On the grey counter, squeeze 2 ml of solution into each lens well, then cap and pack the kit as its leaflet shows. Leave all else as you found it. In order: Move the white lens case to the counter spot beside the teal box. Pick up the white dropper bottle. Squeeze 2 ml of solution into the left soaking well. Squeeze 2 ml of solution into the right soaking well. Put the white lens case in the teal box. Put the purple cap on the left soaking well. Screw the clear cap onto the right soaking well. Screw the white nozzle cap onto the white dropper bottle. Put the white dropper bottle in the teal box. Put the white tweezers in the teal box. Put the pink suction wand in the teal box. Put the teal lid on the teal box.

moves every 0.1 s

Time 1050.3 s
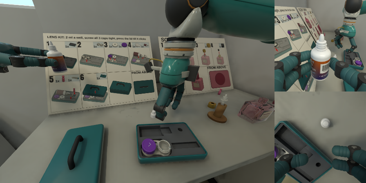C526 R525541305500600500565500576035t500473630i512526631m488525630e598489298 L445509316593519530531501405026t500522645i512479646m488479646e377452241 E486526

R531504542500511500500
R530503541500511499500e520488492
R529502539500511499500
R527502537501510499500
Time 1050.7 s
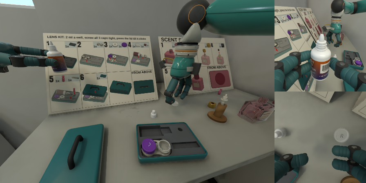C526 R538542322500600500577500564035t500473630i512526631m488525630e606485295 L445509316593519530531501405026t500522645i512479646m488479646e377452241 E486526

R522503529501508500500
R516502520500505500500
R508501510500503500500
R502500504
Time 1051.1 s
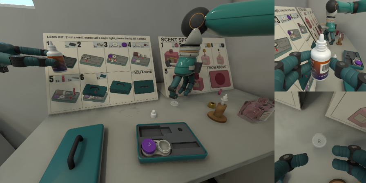C526 R544543330500600500581500559035t500473630i512526631m488525630e609484293 L445509316593519530531501405026t500522645i512479646m488479646e377452241 E486526

hold
hold
R500500499
hold
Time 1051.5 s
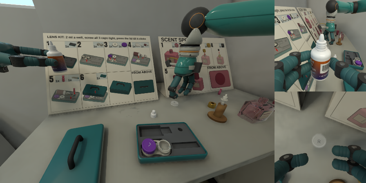C526 R544542330500600500581500559035t500473630i512526631m488525630e609484293 L445509316593519530531501405026t500522645i512479646m488479646e377452241 E486526

hold
hold
R498507503
R496514506
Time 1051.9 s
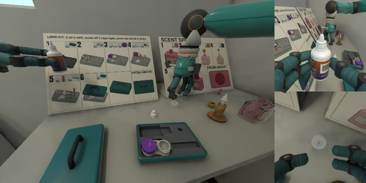C526 R543544330500600500581500559035t500473630i512526631m488525630e608484293 L445509316593519530531501405026t500522645i512479646m488479646e377452241 E486526

R495518506
R496518505
R498516502
R500512501
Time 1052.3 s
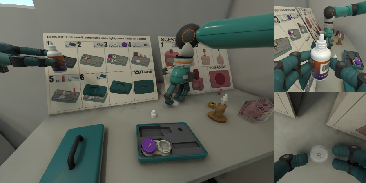C526 R542551332500600500581500559035t500473630i512526631m488525630e606488294 L445509316593519530531501405026t500522645i512479646m488479646e377452241 E486526

R500506500
hold
hold
R500500500t500505499i500495499m500496500
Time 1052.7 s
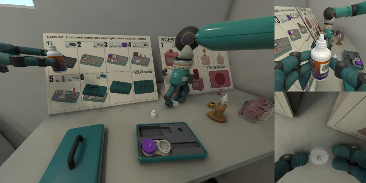C526 R542552332500600500581500559035t500473630i512526631m488525630e605489294 L445509316593519530531501405026t500522645i512479646m488479646e377452241 E486526

Rt500506499m500495500
Ri500495500
Rt500503500i500495500m500495500
Ri500495500m500495500
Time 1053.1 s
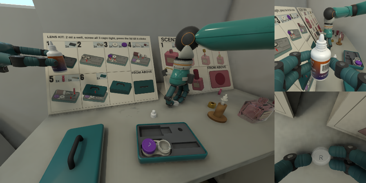C526 R542552332500600500581500559024t500479629i512519631m488520631e605489294 L445509316593519530531501405026t500522645i512479646m488479646e377452241 E486526

Rt500502500i500495500m500495500
Rt500497500i500495500m500501500
Rt500500499i500499499m500499499
Rt500503498i500498498m500497498
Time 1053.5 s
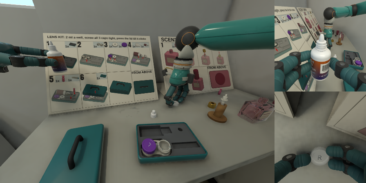C526 R542552332500600500581500559023t500477629i512517631m488519631e605489294 L445509316593519530531501405026t500522645i512479646m488479646e377452241 E486526

Rt500505498
Rt500502499i500500499m500498499
R500499500500499500500t500504499i500498499m500496499
R498489497500497500500i500497499
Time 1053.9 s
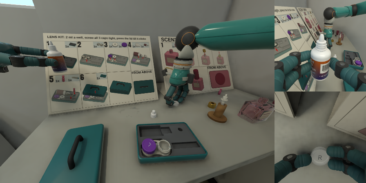C526 R542552332500600500580500560022t500479629i512517630m488519630e605489294 L445509316593519530531501405026t500522645i512479646m488479646e377452241 E486526

R495480490500493500500t500504499
R488480475500482500500m500495498
R482486460500472500500t500505498
R479491453500466500500i500496499e497496503
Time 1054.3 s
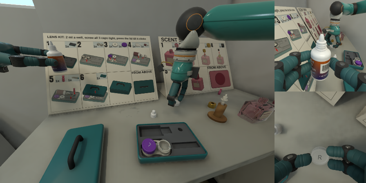C526 R536545320500600501559499581022t500479629i512517630m488519631e606486294 L445509316593519530531501405026t500522645i512479646m488479646e377452241 E486526

R478493451500465500500
R477493450499464500500t500506498m500494498
R477494450499464500500t500506497
R477494452499465500500
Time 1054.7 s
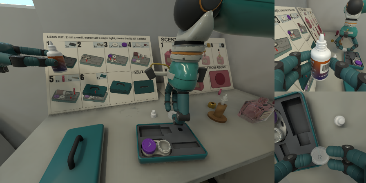C526 R526542299500600501509499600022t500479630i512517631m488518631e601487297 L445509316593519530531501405026t500522645i512479646m488479646e377452241 E486526

R479494455499467500500i500495498m500494497
R484495464499474500500
R489496474499482500500
R494498486499491500500
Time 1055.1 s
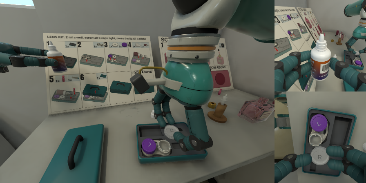C526 R520540285500600501474500597022t500479630i512517631m488518631e592490301 L445509316593519530531501405026t500522645i512479646m488479646e377452241 E486526

hold
hold
hold
hold
